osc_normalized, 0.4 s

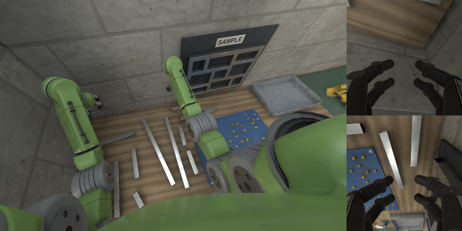R 572 -237 179, -4 -39 -92, 100 -10 0, 35, tips 18 -26 147, 18 26 146, -18 26 146, -18 -25 146. L 570 289 262, 43 13 -89, -28 96 0, 35, tips 18 25 147, 18 -25 147, -18 -25 147, -18 25 147. Base. Camera 100 -17 791, 50 -13 -85, -25 -97 0

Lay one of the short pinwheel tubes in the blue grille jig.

[-0.002, 0.001, -0.233, 0.000, 0.000, 0.000, 0.45, 0.000, 0.000, 0.000, 0.000, 0.000, 0.000, 0.000, 0.000, 0.000, 0.000, 0.000, 0.000, 0.002, 0.001, -0.234, 0.000, 0.000, 0.000, 0.44, 0.000, 0.000, 0.000, 0.000, 0.000, 0.000, 0.000, 0.000, 0.000, 0.000, 0.000, 0.000, 0.000, 0.000, 0.000]
